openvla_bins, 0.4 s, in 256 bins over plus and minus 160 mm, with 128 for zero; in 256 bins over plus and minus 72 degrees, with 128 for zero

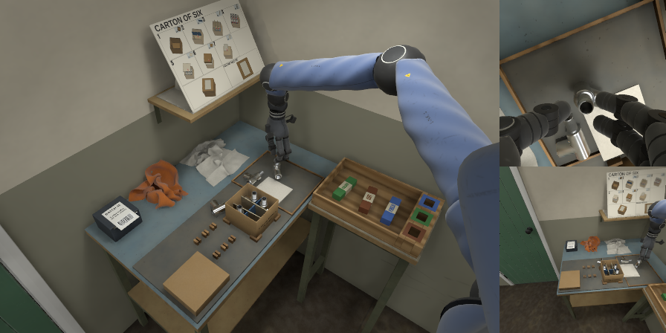R 110 -48 1365, 4 79 62, 45 54 -71, 27, tips 0 -26 177, 15 24 178, -15 24 178. Base. Camera 988, 0 -75 -67

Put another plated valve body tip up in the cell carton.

128 136 135 128 128 128 45 128 128 128 128 128 128 128 128 128 128 128 128
